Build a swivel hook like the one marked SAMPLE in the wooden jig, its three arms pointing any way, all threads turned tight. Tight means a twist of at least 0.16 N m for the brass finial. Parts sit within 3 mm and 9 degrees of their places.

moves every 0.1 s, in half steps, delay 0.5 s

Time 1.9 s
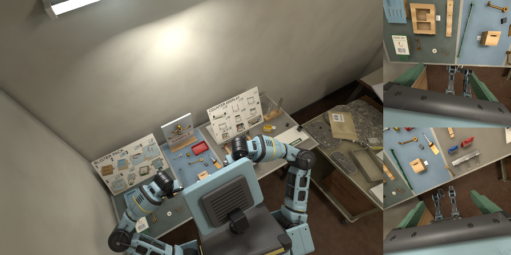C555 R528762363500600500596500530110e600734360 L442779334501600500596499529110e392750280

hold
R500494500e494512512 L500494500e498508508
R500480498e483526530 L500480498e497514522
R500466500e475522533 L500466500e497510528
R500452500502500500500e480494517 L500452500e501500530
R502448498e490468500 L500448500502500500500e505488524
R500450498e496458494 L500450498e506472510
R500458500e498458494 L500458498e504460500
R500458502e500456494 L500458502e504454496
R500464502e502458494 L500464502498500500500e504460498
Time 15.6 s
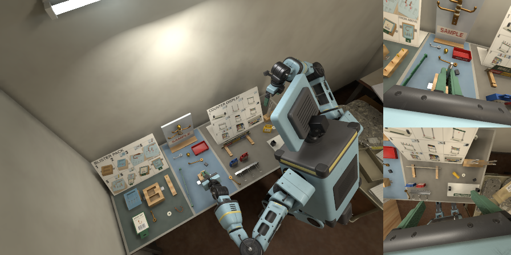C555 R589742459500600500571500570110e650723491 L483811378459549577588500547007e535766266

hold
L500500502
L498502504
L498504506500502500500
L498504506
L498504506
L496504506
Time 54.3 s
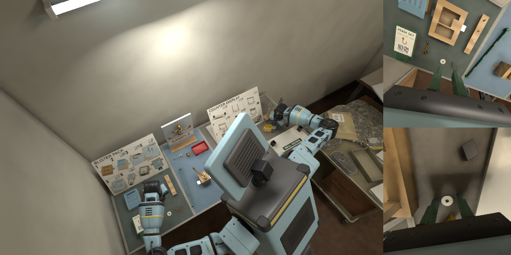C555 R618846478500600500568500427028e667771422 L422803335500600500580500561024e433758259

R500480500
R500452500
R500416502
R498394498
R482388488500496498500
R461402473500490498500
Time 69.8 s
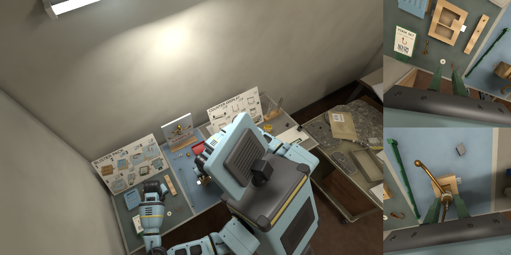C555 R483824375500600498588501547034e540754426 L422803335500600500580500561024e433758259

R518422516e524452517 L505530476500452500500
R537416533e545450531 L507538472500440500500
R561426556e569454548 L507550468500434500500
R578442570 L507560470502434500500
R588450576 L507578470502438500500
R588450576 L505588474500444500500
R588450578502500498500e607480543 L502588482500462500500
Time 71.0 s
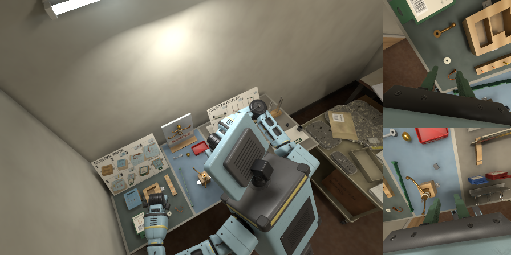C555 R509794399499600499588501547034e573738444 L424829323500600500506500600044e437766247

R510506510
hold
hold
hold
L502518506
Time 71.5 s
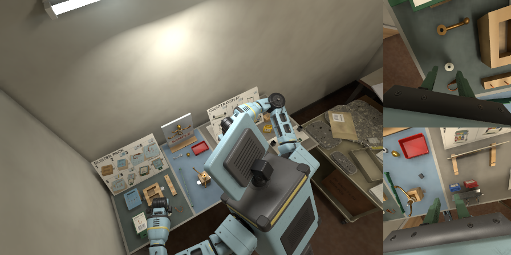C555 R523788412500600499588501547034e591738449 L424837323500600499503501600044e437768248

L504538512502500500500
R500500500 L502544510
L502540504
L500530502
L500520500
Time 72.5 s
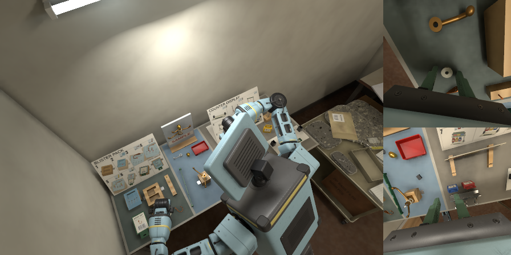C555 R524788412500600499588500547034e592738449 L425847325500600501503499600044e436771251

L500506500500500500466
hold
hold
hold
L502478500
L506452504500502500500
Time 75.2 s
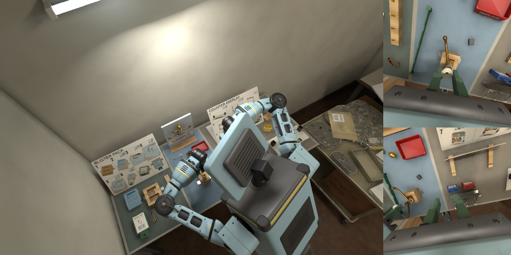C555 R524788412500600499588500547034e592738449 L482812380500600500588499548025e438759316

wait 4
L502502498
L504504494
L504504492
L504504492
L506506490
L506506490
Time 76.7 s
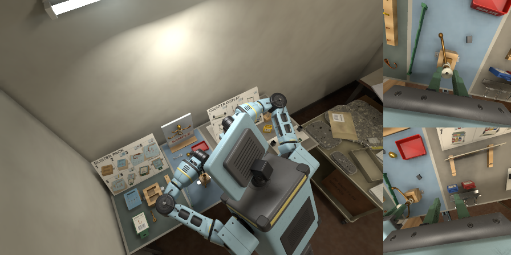C555 R524788412500600499588500547034e592738449 L483813378500600500588499547025e438760315

L500508500
L500510500
L500510500
L500510500
L500510500
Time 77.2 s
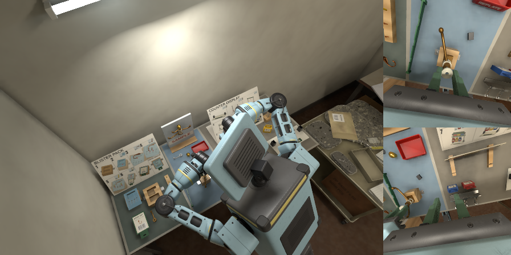C555 R524788412500600499588500547034e592738449 L485815376500600500588499547025e437761314

L500510500
L500510500
L500508500
hold
hold
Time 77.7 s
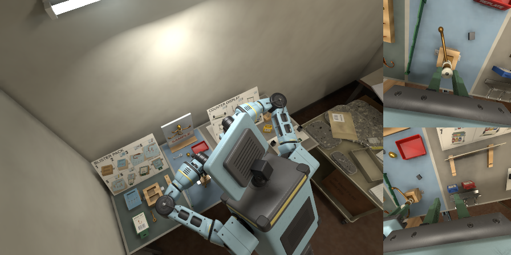C555 R524788412500600499588500547034e592738449 L485817376501600500588499547025e437763314

L500512500
L500524500500500500513
L500520500
hold
hold
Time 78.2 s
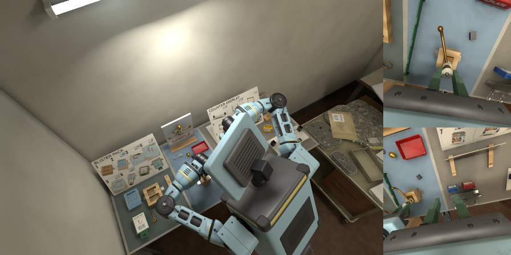C555 R524788412500600499588500547034e592738449 L485819376500600500588499547025e437764314

hold
hold
L500470500
L494446496500500500493e496466492
L471450477e483468462
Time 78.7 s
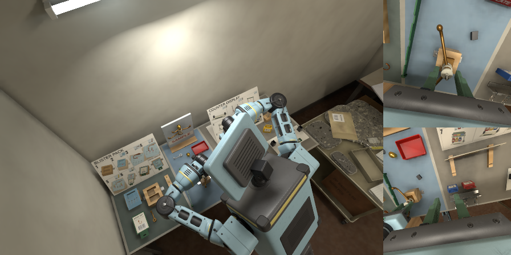C555 R524788412500600499588500547034e592738449 L485822376501600500588499547038e437766314

L439470454e474484431
L416498436e467502401
L404520425e471512387
L402532423498498500500e479518385
L402530425e489514390
L400532423e497512392
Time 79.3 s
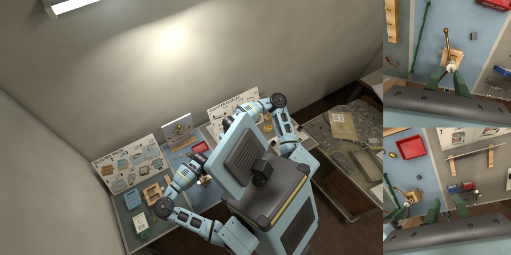C555 R524788412500600499588500547034e592738449 L476813370500600501588499547031e435760307

L400532423e505512398
L400532423e511510404
L402530423498498500500e514506414
L402532423e516504426
L402530425
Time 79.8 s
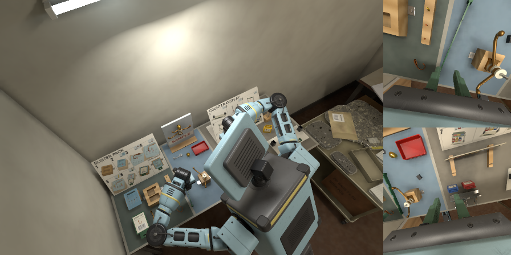C555 R524788412500600499588500547034e592738449 L449821349500600501588499548031e430764276

L400530423
L404528425
L416528436
L429526446
L453522465
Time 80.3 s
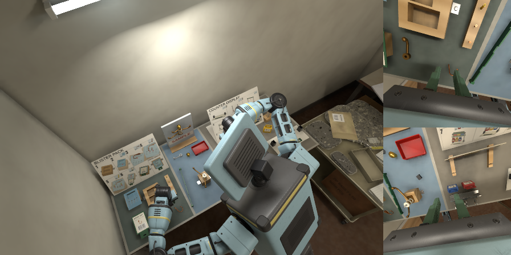C555 R524788412500600499588500547034e592738449 L425829330501600500587500549031e434766254

L474518481
L490512494
hold
hold
hold
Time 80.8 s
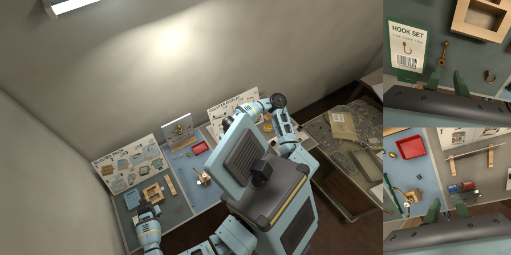C555 R524788412500600499588500547034e592738449 L405836314500600500587500549031e438767246

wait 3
L496518506500502500500
L494536510500504500500
L494542508
L496538504e496504512
L500528502
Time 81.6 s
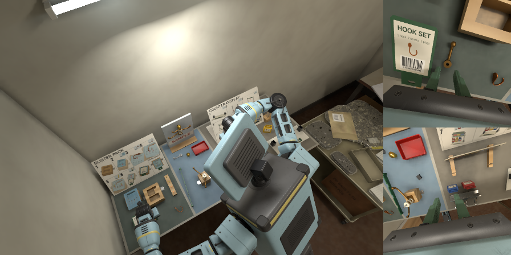C555 R524788412500600499588500547034e592738449 L403838314500600500587500549031e438768246

L500516502
L500510500
hold
hold
L500502500500500500469
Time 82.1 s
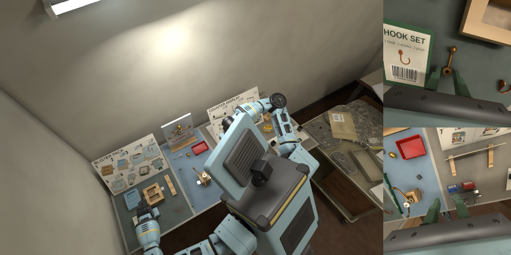C555 R524788412500600499588500547034e592738449 L402846315500600500588500547031e436770249

hold
hold
hold
hold
hold
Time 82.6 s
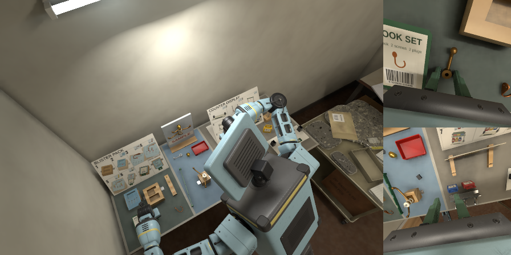C555 R524788412500600499588500547034e592738449 L403848315500600500588500547023e436770249

L502470500
L508438504
L527412523
L551408539
L572422558500500500500
L588444570e487486534
L596464577e483486550
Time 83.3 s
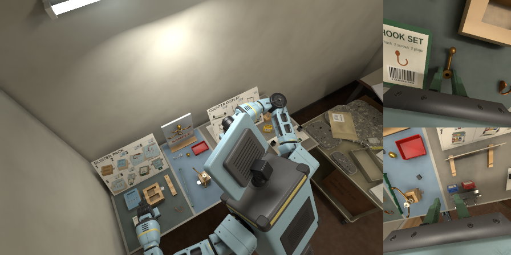C555 R523788412500600499588500547034e592738449 L403841316500600500588500547021e437769248

L600474581502500500500e482492560
L602478581e482494572
L602478583e484492586
L602478581e487496594
L600476581502500500500e493492600
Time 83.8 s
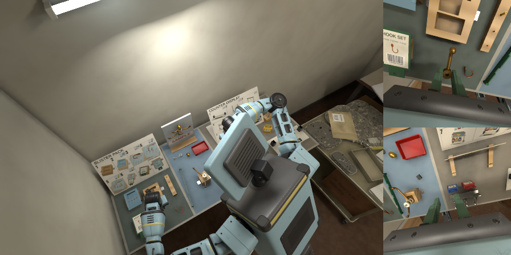C555 R524788412500600499588500547034e592738449 L422823331500600500588500547021e434764255

L600480579e499490604
L602478581502500500500e507490612
L600476581e515484610
L594480577502500500500
L584484568
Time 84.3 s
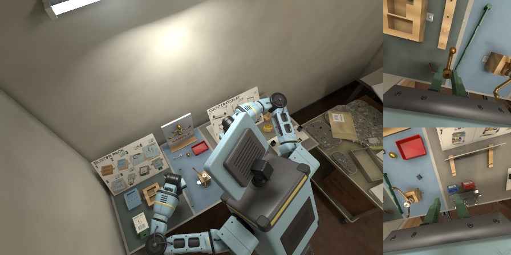C555 R524788412500600499588500547034e592738449 L452817355499600501588500547021e430762278

L571490556502500500500
L549496539
L529504523
L514504510
hold
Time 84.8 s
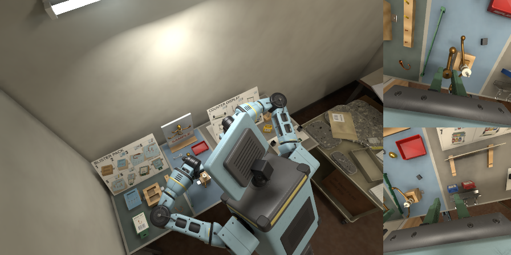C555 R524788412500600499588500547034e592738449 L475812374499600501588500547021e435759307

hold
hold
hold
hold
hold
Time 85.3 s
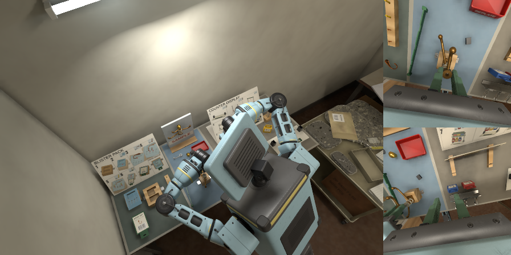C555 R524788412500600499588500547034e592738449 L483812380499600502588500547021e438760316

hold
L500502498
L502504494
L504504490
L506504490
L506504490
L504504492
L504504492
L504506492
L502506496
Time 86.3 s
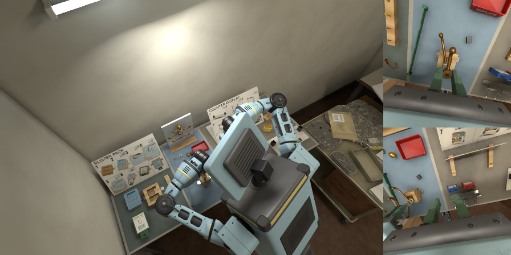C555 R524788412500600499588500547034e592738449 L484813378499600502588500547021e438760315

L500508498
L500508500
L500510500
L500510500
L500510500
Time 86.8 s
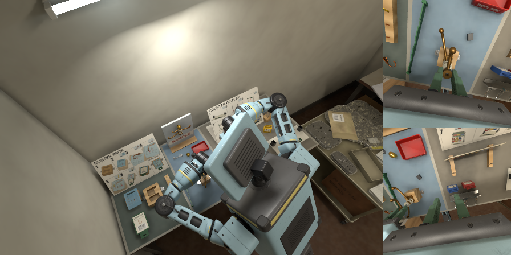C555 R524788412500600499588500547034e592738449 L485814376499600502588500547021e437761314

L498508500
L498508500
L500510500e498498498
L500508500
hold
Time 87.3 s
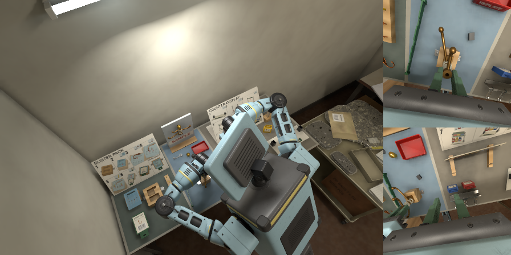C555 R524788412500600499588500547034e592738449 L485817376499600502588500547021e437762314

hold
hold
L500508500
L500514500500500500512
L500512500
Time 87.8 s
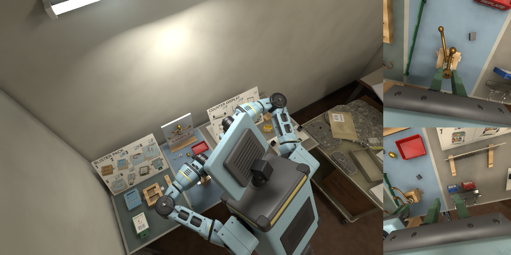C555 R524788412500600499588500547034e592738449 L485819376499600502588500547021e437763314

hold
hold
hold
hold
L500472500
L498444504500498500511
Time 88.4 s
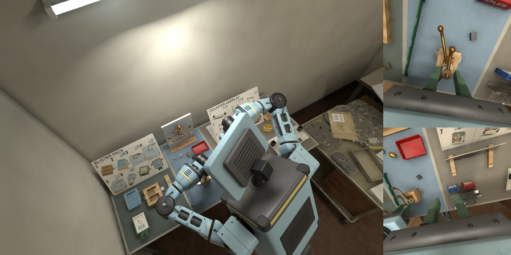C555 R524788412500600499588500547034e592738449 L485821376499600502588500547033e437764314

L490434518500486500500
L479448535500472500500
L464486563500454498500
L452524583500438498500e521508541
L445544593500430498500e527516549
L445546593500430500500e533520553
L445548593500430500500e540524561
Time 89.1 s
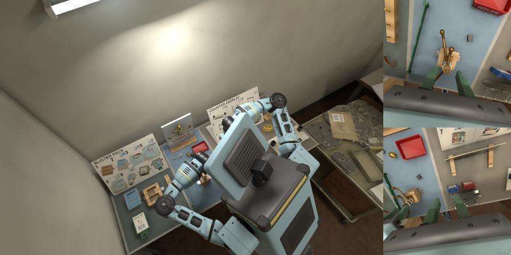C555 R524788412500600499588500547034e592738449 L482809380499600502583500556044e438758315

L446544591502432500500e546522563
L450542583502438500500
L456534575502444500500
L462536565502450502500
L469540553500460502500
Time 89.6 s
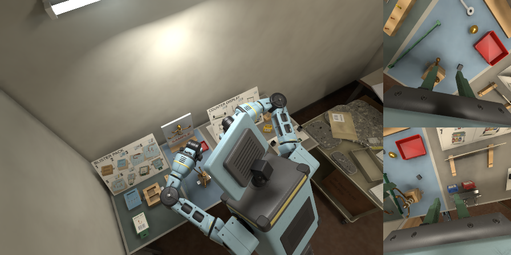C555 R524788412500600499588500547034e592738449 L468818403500600500535500594044e446762329

L475544543500470502500
L485540528502480502500
L494534512
L496520504
L498508502500500500500
